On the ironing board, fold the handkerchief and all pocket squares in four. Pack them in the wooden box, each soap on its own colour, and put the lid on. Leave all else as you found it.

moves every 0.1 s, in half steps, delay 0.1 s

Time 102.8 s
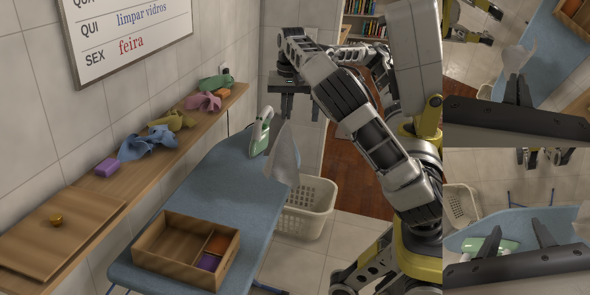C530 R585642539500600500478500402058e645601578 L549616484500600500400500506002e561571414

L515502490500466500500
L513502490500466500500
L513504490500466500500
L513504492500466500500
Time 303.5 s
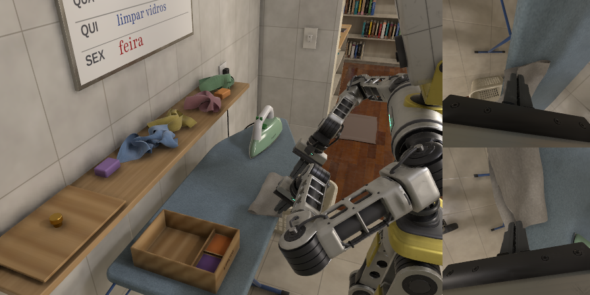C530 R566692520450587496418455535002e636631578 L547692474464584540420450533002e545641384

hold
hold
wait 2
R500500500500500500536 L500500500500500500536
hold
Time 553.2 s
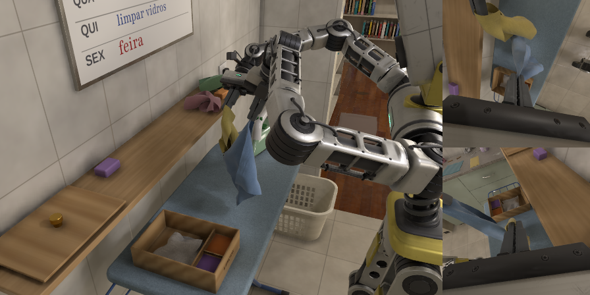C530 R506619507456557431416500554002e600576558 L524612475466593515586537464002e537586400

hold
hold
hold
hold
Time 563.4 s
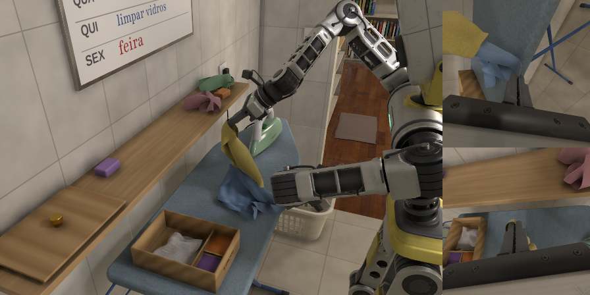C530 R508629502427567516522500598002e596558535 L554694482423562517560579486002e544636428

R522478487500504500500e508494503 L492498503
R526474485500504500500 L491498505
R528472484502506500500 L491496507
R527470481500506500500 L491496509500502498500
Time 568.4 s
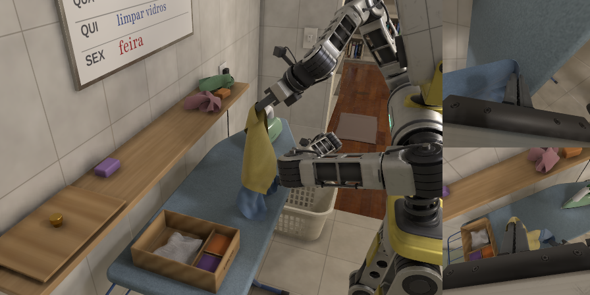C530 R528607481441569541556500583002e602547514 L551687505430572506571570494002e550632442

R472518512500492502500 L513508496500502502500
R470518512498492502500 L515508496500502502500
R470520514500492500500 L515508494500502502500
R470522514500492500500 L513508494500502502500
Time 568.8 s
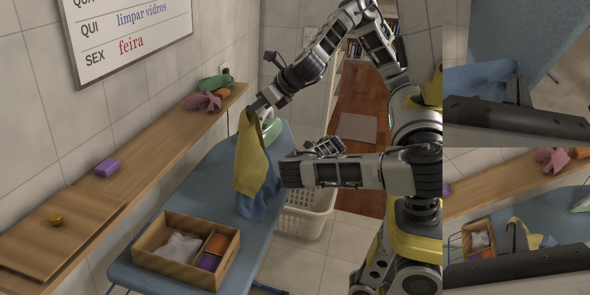C530 R522610484438569537552500586002e599549517 L554689504429570507570571493002e551634443

R472522512500492500500 L513508496502502502500
R474522513500492502500 L513506496501504504500
R474524513500492502500 L513506496499504504500
R474526513500492502500 L513508494499504504500
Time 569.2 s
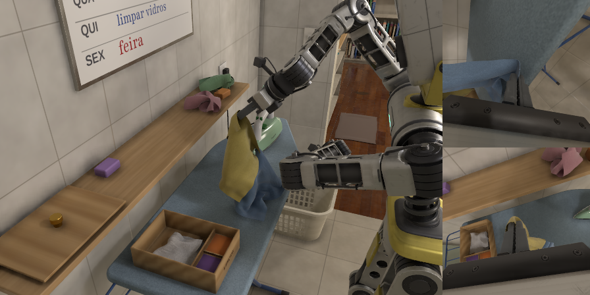C530 R516615487436569533546501589002e596553520 L556690502428568510568573491002e552635443

R476526513502494502500 L513508494
R478526513502494502500 L511508495501504504500
R478528513500492502500 L511506495
R478528515500492502500e491512509 L511506495499504504500
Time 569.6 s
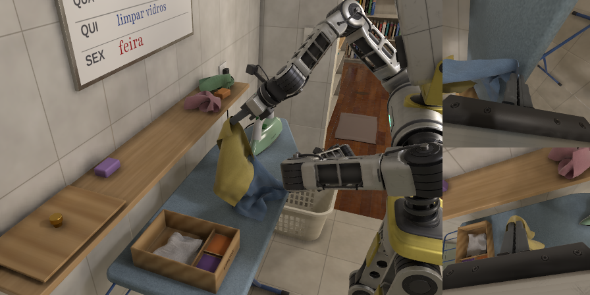C530 R510621490433568530542500591002e593556522 L559692501426566512566575490002e552636443

R482530514502492502500e491510505 L511506495499504504500
R484526512502492502500 L511506495
R489520509 L508506497502502502500
R491514507500498500500 L504504499500502502500
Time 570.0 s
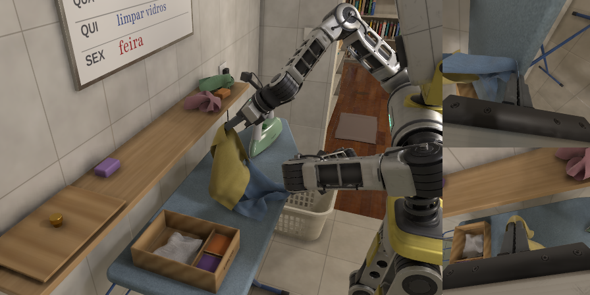C530 R507627493431567527537500593002e591559524 L561693500425565513564576488002e553637444

R496508503500498500500
hold
hold
hold
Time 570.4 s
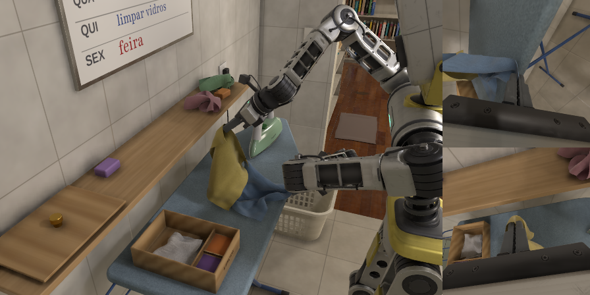C530 R506629494430567526535500594002e590560524 L562694500425564514563577488002e554638444

L500500500
hold
hold
hold
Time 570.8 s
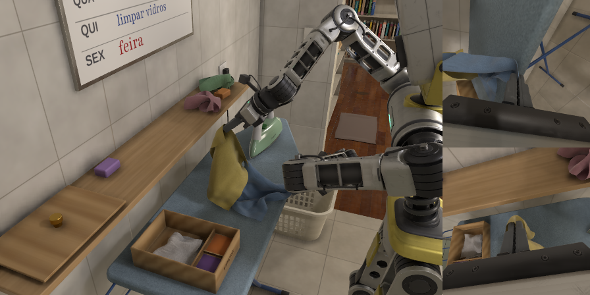C530 R506629494430567526535500593002e590560524 L562694500425564514563577488002e554638444

hold
hold
hold
hold
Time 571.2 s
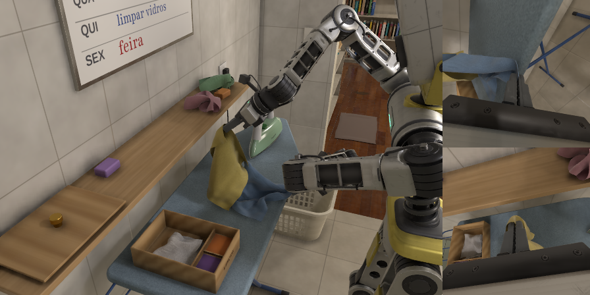C530 R506629494430567526536500593002e590560524 L562694500425564514563577488002e554638444

hold
hold
hold
hold
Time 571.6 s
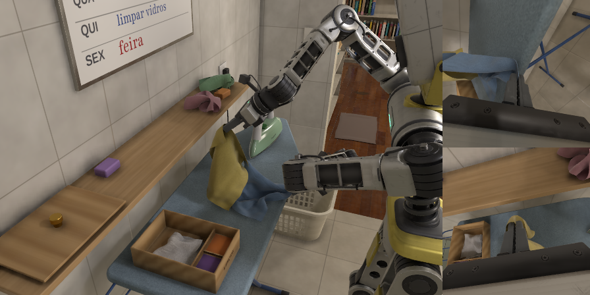C530 R506629494430567526536500593002e590560524 L562694500425564514563577488002e554638444

hold
hold
hold
hold
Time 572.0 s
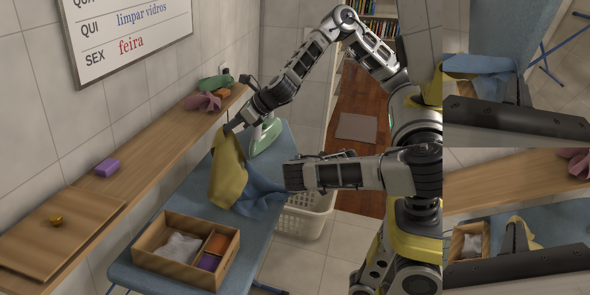C530 R506629494430567526536500593002e590560524 L562694500425564514563577488002e554638444

hold
hold
hold
hold
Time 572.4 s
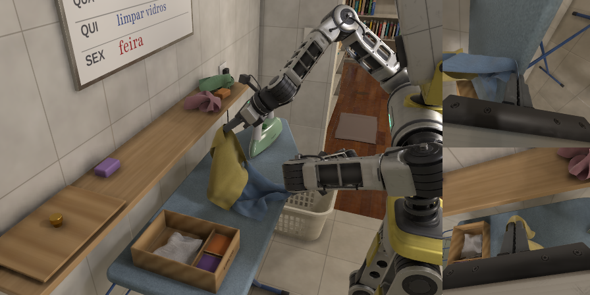C530 R506629494430567526536500593002e590560524 L562694500425564514563577488002e554638444

hold
hold
hold
hold
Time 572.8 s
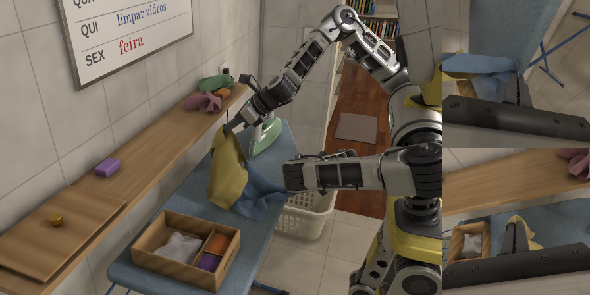C530 R506629494430567526536500593002e590560524 L562694500425564514563577488002e554638444

hold
hold
hold
hold
hold
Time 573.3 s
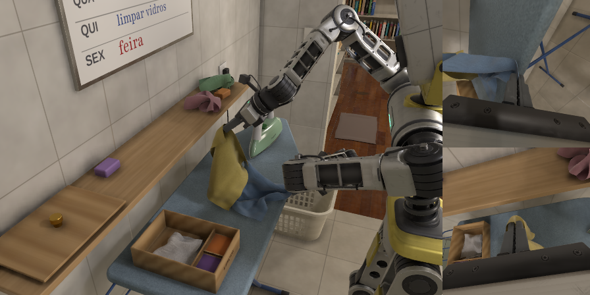C530 R506629494430567526536500593002e590560524 L562694500425564514563577488002e554638444

hold
hold
hold
R494504501500496500500
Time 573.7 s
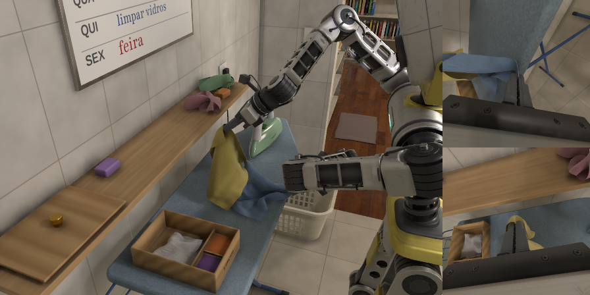C530 R506629494430567526536500593002e590560524 L562694500425564514563577488002e554638444

R489512505500492502500
R483520508500488502500
R481524508502484502500e489524525
R479526509502480502500e487534539
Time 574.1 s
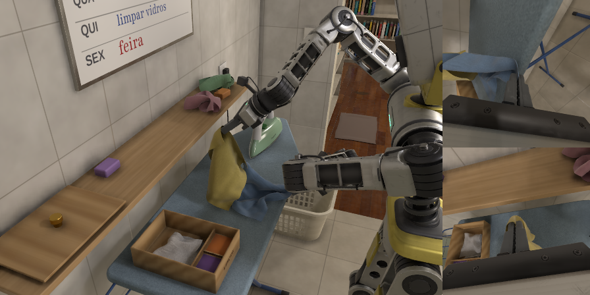C530 R504631494429566524532501595002e589562526 L562694500425564514563577488002e554638444

R480530512500480502500e491534541
R482532514500478502500e492538543
R486532512501478504500e496540548
R488532513499476504500e500538546
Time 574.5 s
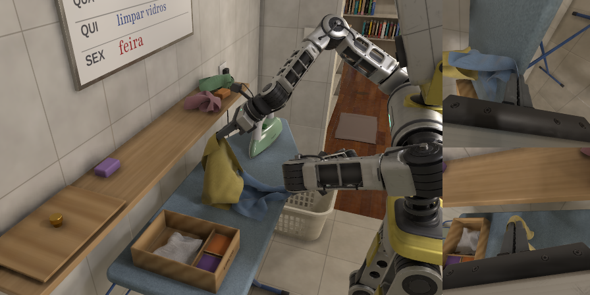C530 R500637497426565514518500598002e587569535 L562694500425564514563577488002e554638444

R492532513499474504500e504540549
R496534516499472506500e507548555
R498534516499472506500e511544552
R499532520499472506500e515548552
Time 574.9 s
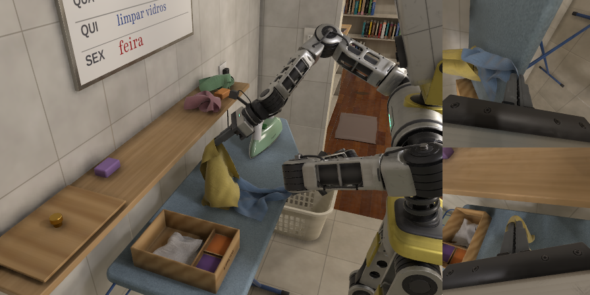C530 R498645500422562497497500600002e588578546 L562694500425564514563577488002e554638444

R503530521499472506500e518550551
R507526521499472506500e524544550
R509520521499474506500e527536544
R511516524497474506500e527526538
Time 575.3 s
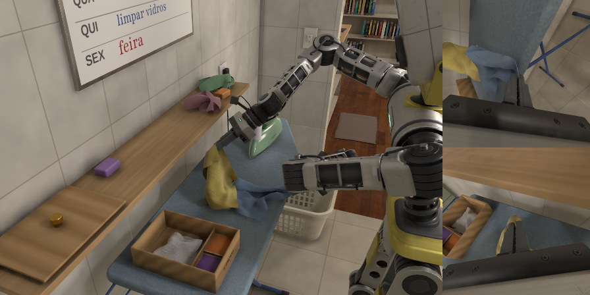C530 R498651504422559481476500597002e592588557 L562694500425564514563577488002e554638444

R515516526497474504500e526514530
R519514527497474504500
R521510527497476504500
R523508527497478504500
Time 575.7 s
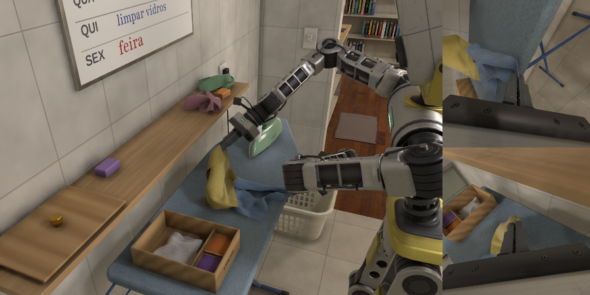C530 R502655510425556465457500590002e598592563 L562694500425564514563577488002e554638444

R523506525499480504500
R517504520500484502500
R512502514498488502500
R507500507
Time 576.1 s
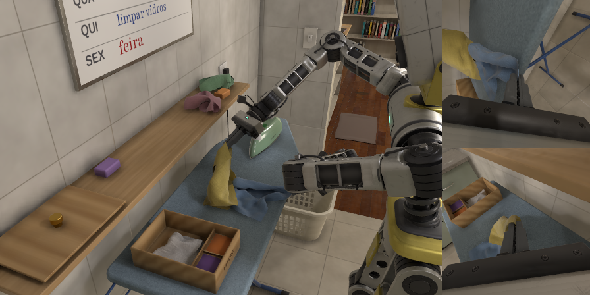C530 R506656515429553453445500583002e600586563 L562694500425564514563577488002e554638444

hold
hold
hold
hold
R506500497502494500500
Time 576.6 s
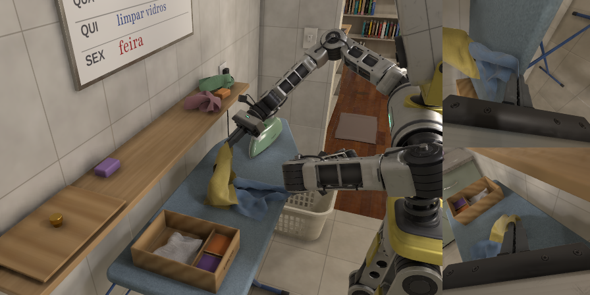C530 R507656516430553451442500582002e601585563 L562694500425564514563577488002e554638444

R513500496506490503500
R519500496507484507500e509502509
R525500495509478509500
R529502494509474509500
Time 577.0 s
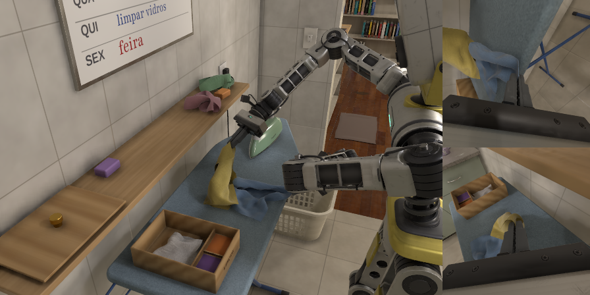C530 R510656515433552447435495576002e601585564 L562694500425564514563577488002e554638444

R529502494511474509500
R529500494513474512500
R529502492513472512500
R529502492511472511500
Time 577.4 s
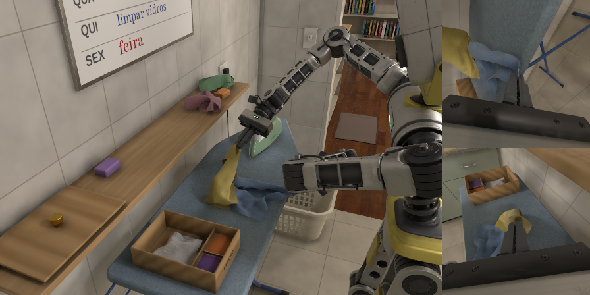C530 R517656514440552439423483561002e603584565 L562694500425564514563577488002e554638444

R529502492511474511500 L500500500
R529502492511474511500e511500508
R529504492513474512500e509502507
R527506491512474514500
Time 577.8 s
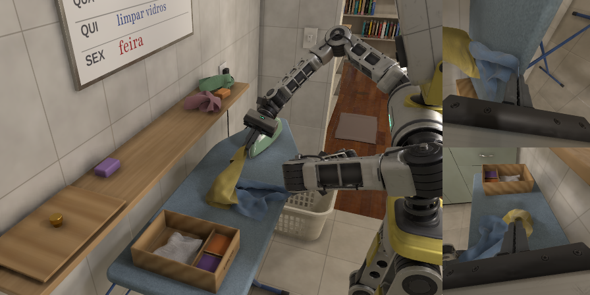C530 R522657512448553433415473545002e605583566 L562694500425564514563577488002e554638444

R525508491512476516500
R527512491512476516500
R527514493512476516500
R525516493512476518500
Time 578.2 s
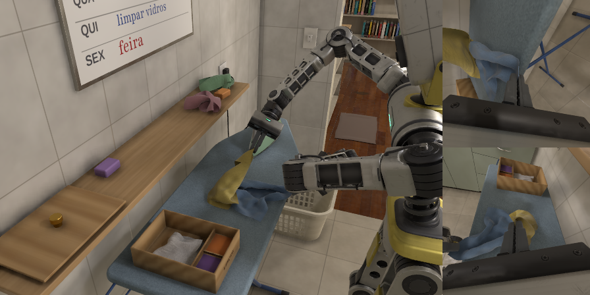C530 R528659510455554429412459525002e607584568 L562694500425564514563577488002e554638444

R525516491512478518500
R523518493512480516500
R521518495510480513500
R517514494509484511500e498504500
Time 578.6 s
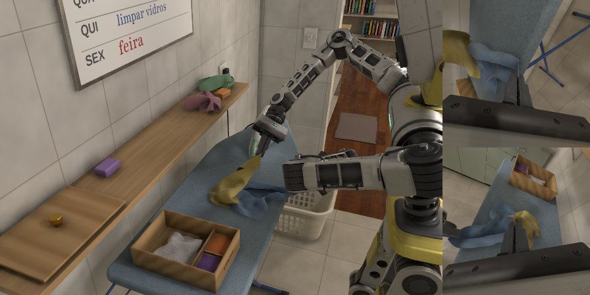C530 R534663509461556427416446504002e608586569 L562694500425564514563577488002e554638444

R511508495507490509500e498498498
R506504499503494504500
R502502500
hold
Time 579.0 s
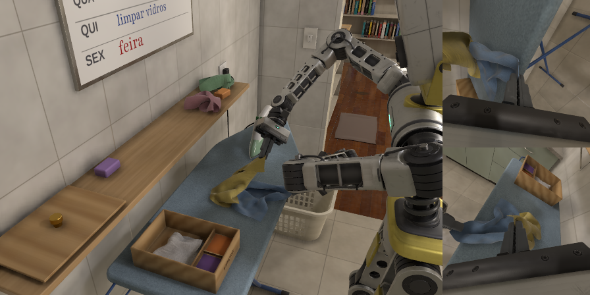C530 R536664508463556426419441496002e608587569 L562694500425564514563577488002e554638444

hold
hold
L500500500500500500526
hold
hold
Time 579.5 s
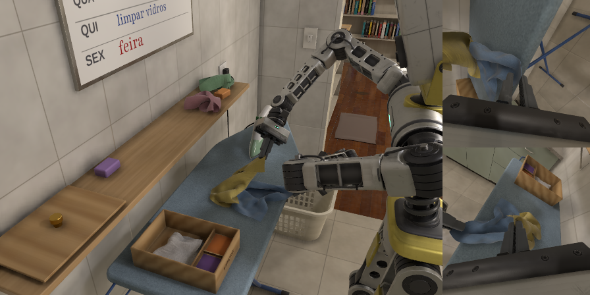C530 R536665508463556426419442496002e608587569 L562694500425564514563577488013e554638444

hold
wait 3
Le506526487
Le512554469
Le519566462
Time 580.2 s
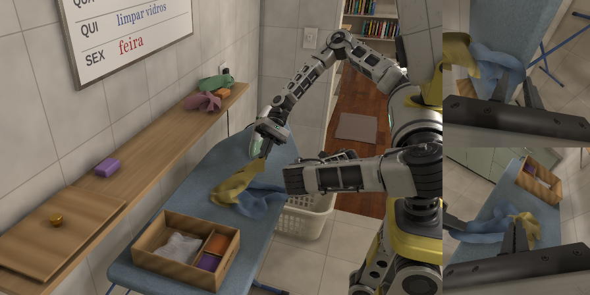C530 R536664508463556426419442496002e608587569 L562694500425564514563576488028e554640443

L500500500e527566463
Le533564466
Le536560468
Le542558469
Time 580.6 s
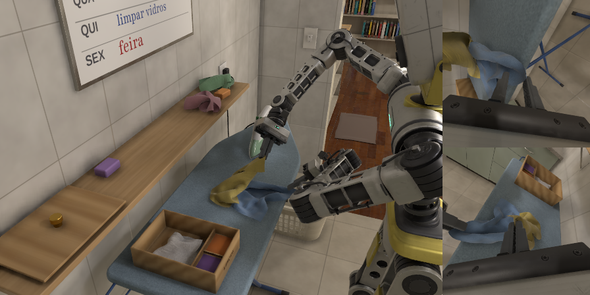C530 R536665508463556426419442496002e608587569 L562694500425565514564576488028e560654435

Le548554472
Le552550475
Le556548475
Le561544478
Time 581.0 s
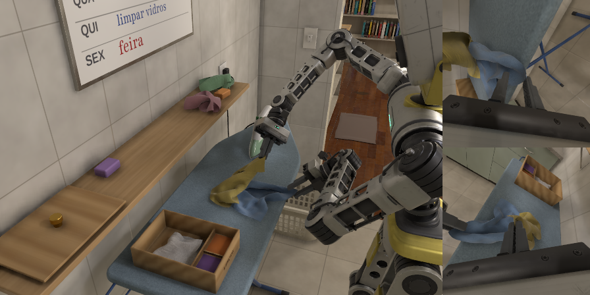C530 R536664508463556426419442496002e608587569 L562694500425565514564576488028e570666429

L506496499e546530486
L514490498e523512497
L525482497
L531476496e517504506
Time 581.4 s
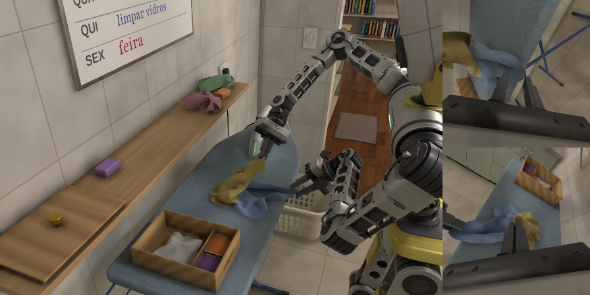C530 R536664508463556426419442496002e608587569 L564692500425564514563576488028e579672426

L523472497506498503500e524510501
L508468499511496506500e518508500
L498466500515492508500
L496464501521490511500
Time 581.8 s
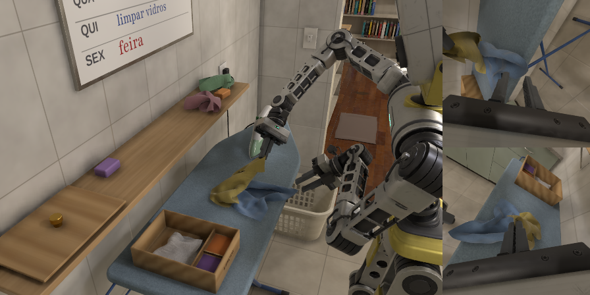C530 R536664508463556426419442496002e608587569 L567686499423562516561579494028e583674427

L494464501524488513500e506502499
L490464501526488514500e508504497
L490466501528488514500
L488470498528486514500
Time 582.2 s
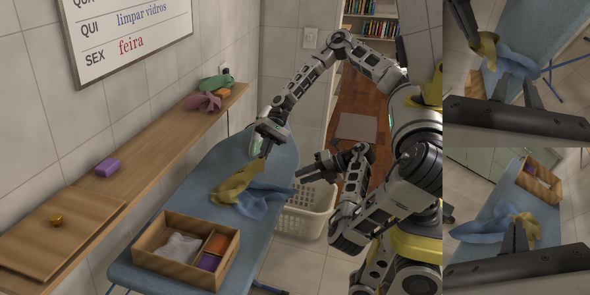C530 R536665508463556426419442496002e608587569 L566678499416551519554583514028e584674426

L488476498528486516500
L488482500530486516500
L488486500530486516500
L486488498530486514500
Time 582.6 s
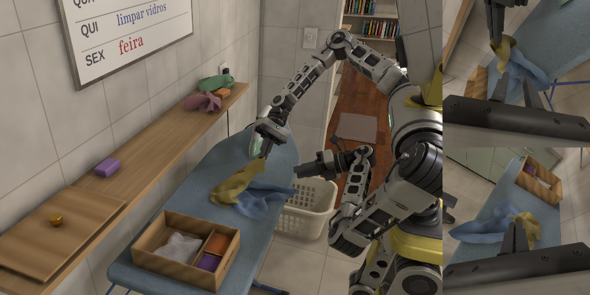C530 R536665508463556426419442496002e608587569 L563673499409536520541583538028e584675426

L484488498528486514500
L484490498528486516500
L482490500528486516500
L480492499528488514500
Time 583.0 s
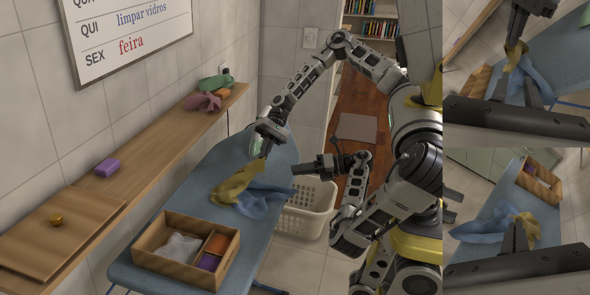C530 R536664508463556426419442496002e608587569 L560671499404522516527575560028e585675425

L478492499527488512500
L476492499523488511500
L474494499521490511500
L472496498519492511500
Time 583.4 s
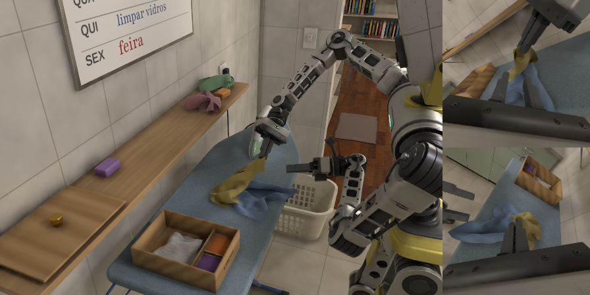C530 R536664508463556426419442496002e608587569 L555669499401510510515564575028e585675426

L468498500513494508500
L466500502508496503500e502502498
L467500502e509504495
L476502501e509504493
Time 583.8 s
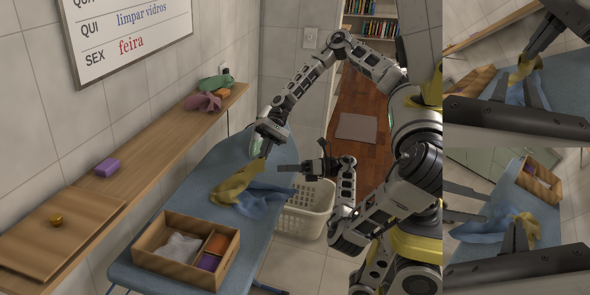C530 R536665508463556426419442496002e608587569 L547668499400505507509558581028e584674426

L484502500e505502495
R500500500
hold
hold
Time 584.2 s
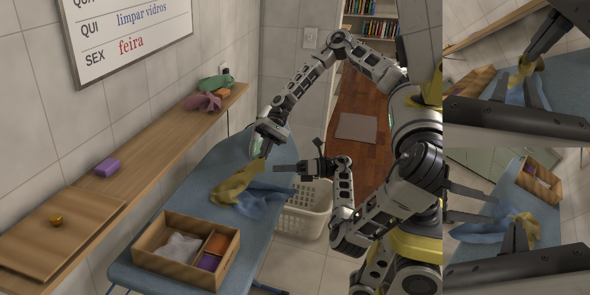C530 R536664508463556426419442496002e608587569 L545669499400505507509558581028e585675425

L494500501
L488500502
L478502501
L471502502
L469502502
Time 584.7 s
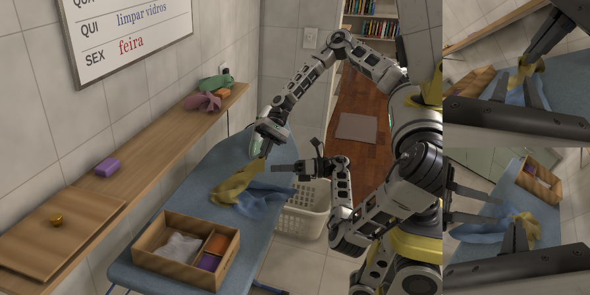C530 R536664508463556426419442496002e608587569 L543669499400505507509558581028e584674425

L469502502
L476502501
L484502502
L492500501
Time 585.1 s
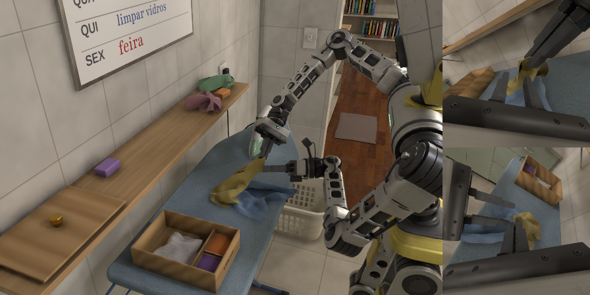C530 R536664508463556426419442496002e608587569 L536669500400505507509558581028e582674425

hold
hold
hold
L500500500500500500495
hold
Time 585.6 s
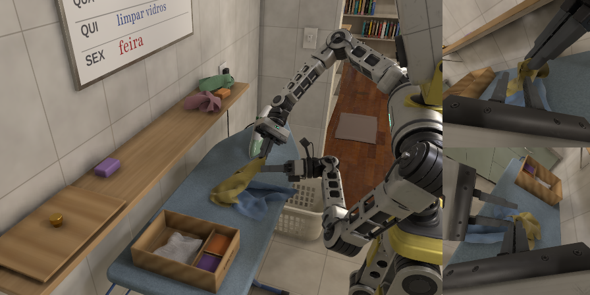C530 R536664508463556426419442496002e608587569 L535669500400505507509558581028e581673425

L500500500500500500495
hold
L500500500500500500495
hold
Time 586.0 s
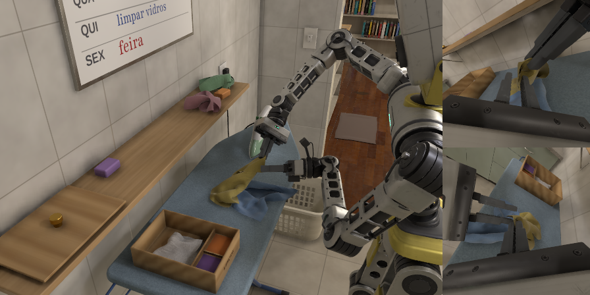C530 R536664508463556426419442496002e608587569 L534669500400506507509558581018e581673425

L500500500500500500496
hold
L502500500500500500497
hold
